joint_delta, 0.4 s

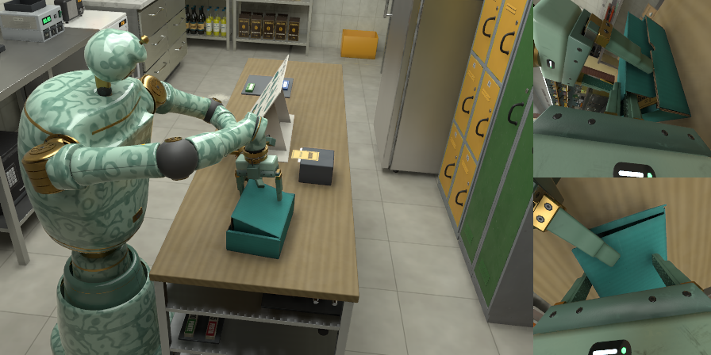R joints 114 -1 -102 77 126 -95 17, 524 63 88, 14 0 -99, 99 -2 14, 100. L joints 49 58 -54 123 74 -18 -81, 511 96 94, 52 -83 -20, -28 6 -96, 7. Torso joints 249. Base. Camera 808 -1067 858, -20 83 -52, 97 25 4

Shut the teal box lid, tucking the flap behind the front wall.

R514510494556457523535469 L501501496501504497498501 B500500500
